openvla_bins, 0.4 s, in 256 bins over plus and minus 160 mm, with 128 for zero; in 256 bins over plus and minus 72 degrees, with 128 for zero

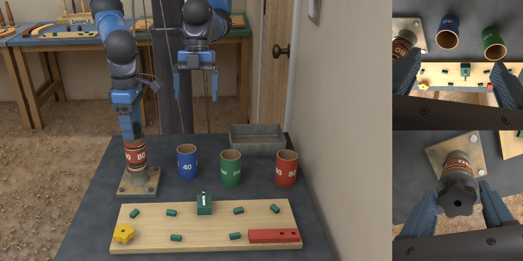R -168 -4 974, 4 87 48, -17 48 -86, 57. L 0 -97 1023, -1 97 26, 97 7 -22, 94. Base. Camera 640, -4 -87 -48

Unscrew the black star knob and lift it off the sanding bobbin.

128 128 128 131 183 158 154 128 128 128 128 128 128 255 128 128 128
